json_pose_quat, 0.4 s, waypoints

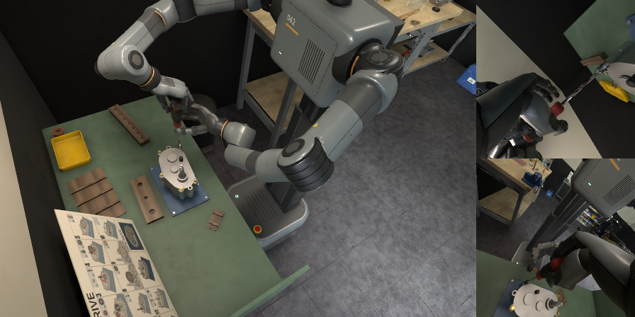R 472 -115 1154, -1 0 -100, -98 21 1, 25, tips 17 25 124, 25 65 125, 6 69 125, -13 40 64. L 468 -112 1084, 94 -35 -1, 35 93 14, 52, tips 17 -12 123, 27 -81 125, 6 -81 124, -16 -81 121. Base. Camera 682 495 1807, -36 -45 -82, -86 50 10
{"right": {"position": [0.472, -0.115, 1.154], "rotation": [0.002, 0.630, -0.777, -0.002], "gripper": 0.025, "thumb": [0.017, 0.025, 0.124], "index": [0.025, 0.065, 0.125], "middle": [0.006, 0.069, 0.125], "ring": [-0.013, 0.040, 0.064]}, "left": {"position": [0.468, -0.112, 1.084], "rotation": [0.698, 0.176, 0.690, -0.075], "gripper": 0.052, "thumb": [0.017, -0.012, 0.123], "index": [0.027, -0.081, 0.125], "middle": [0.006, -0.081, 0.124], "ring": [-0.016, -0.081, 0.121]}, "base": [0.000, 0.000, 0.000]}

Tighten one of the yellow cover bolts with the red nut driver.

{"right": {"rotation": [0.002, 0.509, -0.861, -0.003], "gripper": 0.010, "thumb": [0.018, 0.038, 0.121], "index": [0.025, 0.060, 0.123], "middle": [0.006, 0.063, 0.123], "ring": [-0.013, 0.040, 0.061]}, "left": {"rotation": [0.699, 0.177, 0.688, -0.078], "index": [0.026, -0.081, 0.124]}}
